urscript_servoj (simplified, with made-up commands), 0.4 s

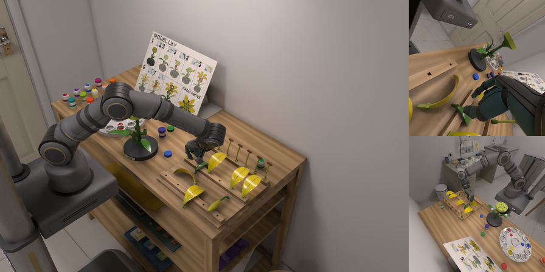R joints 46 44 6 80 29 79 -148, 437 -215 84, 18 0 -98, -5 100 0, 5, tips 18 23 105, 17 57 105, 5 25 75. Torso joints 591. Base. Camera -243 -942 1022, 54 55 -64, 71 -70 0
servoj([0.7988, 0.7756, 0.1049, 1.3888, 0.4975, 1.3722, -2.5890])
rq_move(238)
set_thumb([0.018, 0.023, 0.105])
set_index([0.017, 0.057, 0.105])
set_middle([0.005, 0.025, 0.075])
set_torso([0.591])
set_base([0.000, 0.000, 0.0000])

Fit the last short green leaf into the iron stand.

servoj([0.7832, 0.8362, 0.0978, 1.3712, 0.4898, 1.3292, -2.6198])
set_middle([0.005, 0.026, 0.072])
